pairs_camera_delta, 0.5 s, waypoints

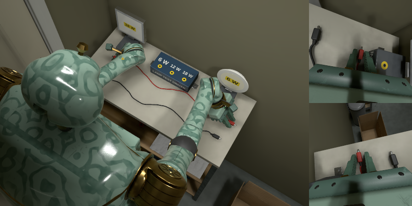R 306 76 1387, 50 63 60, -54 76 -36, 24. L -168 -200 1513, -44 -7 90, 53 -82 20, 20. Base. Camera 2166, 0 -42 -91

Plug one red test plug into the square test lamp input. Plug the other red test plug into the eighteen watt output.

R: position x=+0 y=+0 z=+0 | L: position x=+1 y=+1 z=+2 rotation rx=-8.0 ry=-4.5 rz=+2.1 | base forward=+0 left=+0 turn_left=+0.0
